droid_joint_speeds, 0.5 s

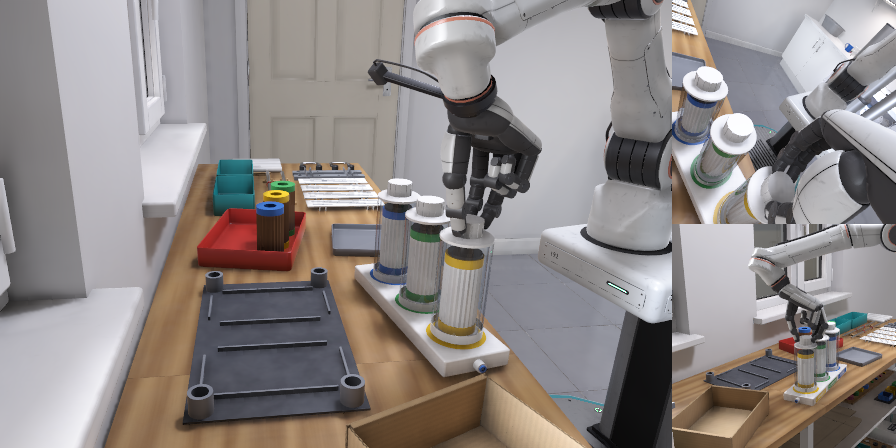R joints -19 30 77 -62 143 116, 534 116 226, 0 -1 -100, -89 -45 0, 34, tips 20 39 176, 33 94 178, 8 94 177, -15 61 79, -31 59 72. Torso joints 468. Base. Camera 1005 759 484, -35 -87 -33, -93 37 3

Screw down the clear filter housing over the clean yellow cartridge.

[-0.01, -0.01, 0.00, -0.03, 0.00, -0.04, 0.71, -0.009, -0.081, 0.027, 0.006, 0.044, 0.012, 0.000, 0.038, 0.013, 0.000, 0.000, 0.000, 0.000, 0.000, 0.000, 0.000, 0.000, 0.000, 0.000]
